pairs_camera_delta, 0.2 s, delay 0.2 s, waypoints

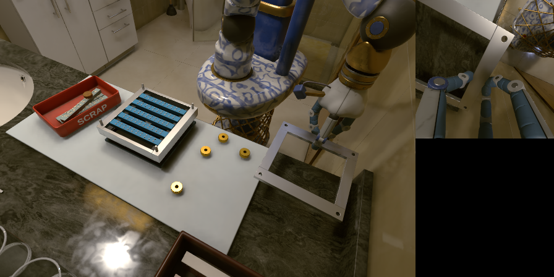R 263 -4 543, -7 69 72, 56 -57 60, 13, tips 0 -31 146, 7 4 142, -2 4 144. Camera 481, 4 -64 -77

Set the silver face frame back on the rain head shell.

position x=-49 y=-22 z=-10 rotation rx=-1.5 ry=+10.0 rz=+12.0 grip=+22 thumb thumb_x=+0 thumb_y=+39 thumb_z=-23 index index_x=-35 index_y=-20 index_z=-37 middle middle_x=+35 middle_y=-24 middle_z=-44
